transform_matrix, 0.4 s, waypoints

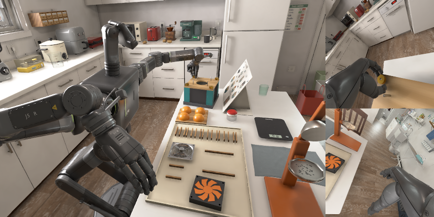R 275 -455 1068, 0 0 -100, 94 -35 0, 96, tips 15 -12 123, 21 106 124, 4 106 125, -13 107 122, -28 104 102. L 349 728 916, 0 0 -100, 45 -89 0, 32, tips 15 -23 124, 24 -70 125, 7 -70 125, -10 -40 66, -22 -39 59. Base. Camera 444 -799 1452, -21 86 -47, 98 20 -6
right matrix: 0.346 0.938 -0.003 0.275 0.938 -0.346 -0.003 -0.455 -0.003 -0.002 -1.000 1.068; gripper: 0.096; thumb: 0.015 -0.012 0.123; index: 0.021 0.106 0.124; middle: 0.004 0.106 0.125; ring: -0.013 0.107 0.122; little: -0.028 0.104 0.102
left matrix: 0.893 0.450 0.004 0.349 0.450 -0.893 0.001 0.728 0.004 0.001 -1.000 0.916; gripper: 0.032; thumb: 0.015 -0.023 0.124; index: 0.024 -0.070 0.125; middle: 0.007 -0.070 0.125; ring: -0.010 -0.040 0.066; little: -0.022 -0.039 0.059
base: 0.000 0.000 0.000

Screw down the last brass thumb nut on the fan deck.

left matrix: 0.905 0.425 0.005 0.349 0.425 -0.905 0.000 0.728 0.004 0.003 -1.000 0.916; gripper: 0.001; thumb: 0.017 -0.048 0.117; index: 0.022 -0.057 0.122; middle: 0.006 -0.057 0.121; ring: -0.010 -0.040 0.064; little: -0.021 -0.039 0.057
